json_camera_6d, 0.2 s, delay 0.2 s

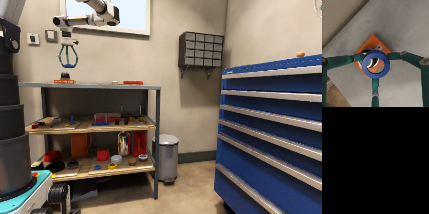R -696 -312 1225, -13 92 36, 54 37 -76, 54, tips 0 -32 198, 29 17 199, -30 17 199. Base. Camera 849, 3 -99 -13
{"arm": {"position": [-0.696, -0.312, 1.225], "rotation": [0.830, -0.095, 0.549, 0.542, 0.368, -0.755], "gripper": 0.054, "thumb": [0.000, -0.032, 0.198], "index": [0.029, 0.017, 0.199], "middle": [-0.030, 0.017, 0.199]}, "base": [0.000, 0.000, 0.000]}

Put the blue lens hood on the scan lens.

{"arm": {"position": [-0.734, -0.296, 1.240], "rotation": [0.773, -0.064, 0.631, 0.633, 0.141, -0.761], "gripper": 0.040, "thumb": [0.000, -0.015, 0.194], "index": [0.005, 0.003, 0.191], "middle": [-0.005, 0.003, 0.192]}, "base": [0.000, 0.000, 0.000]}
